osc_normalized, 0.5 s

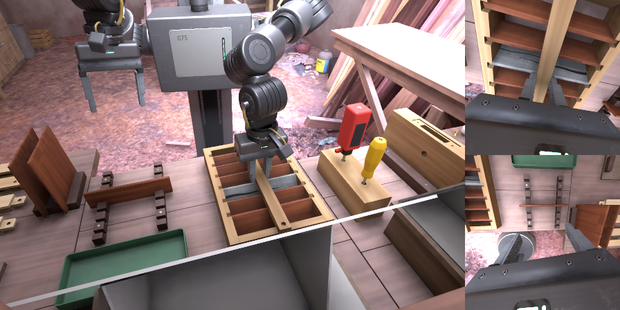R 581 -159 258, 16 -8 -98, 41 -90 14, 87. L 635 145 70, 0 0 -100, 21 -98 0, 25. Base. Camera 1103 71 530, -77 2 -64, 5 100 -3

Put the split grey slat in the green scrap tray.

[0.000, 0.000, 0.000, 0.000, 0.000, 0.000, -0.58, 0.000, 0.000, 0.075, 0.000, 0.000, 0.000, 1.00, 0.000, 0.000, 0.000]
